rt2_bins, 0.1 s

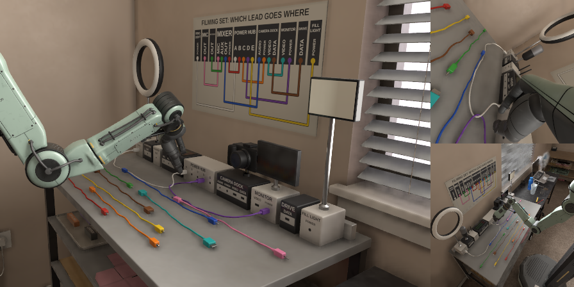R 641 114 872, 35 2 -94, 13 99 8, 6, tips 19 38 148, 21 74 150, 8 53 89, -13 48 79. Base. Camera 209 -1006 1217, 44 87 -22, 89 -45 3

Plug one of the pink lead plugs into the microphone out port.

0 127 123 128 128 136 117 240 128 128 128 128 128 128 128 128 128 128 128 128 128 128 128
